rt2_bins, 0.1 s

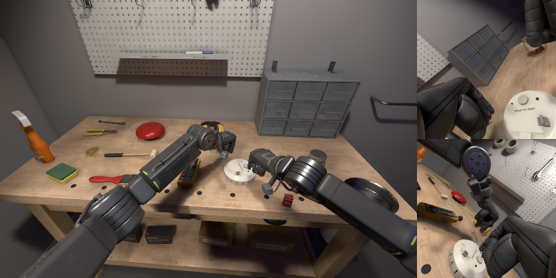R 598 -100 121, 40 23 -89, 78 43 46, 0, tips 17 37 68, 15 41 105, 5 37 62, -9 34 56, -19 32 50. L 713 -42 98, 27 -21 -94, -73 59 -34, 0, tips 17 -37 68, 15 -38 104, 5 -37 63, -8 -34 55, -18 -32 50. Camera 143 5 537, 83 6 -56, 7 -100 0

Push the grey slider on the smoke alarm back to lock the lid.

0 127 127 133 128 128 128 255 128 128 128 128 128 128 128 128 128 128 128 128 128 128 128 123 132 136 128 128 128 255 128 128 128 128 128 128 128 128 128 128 128 128 128 128 128
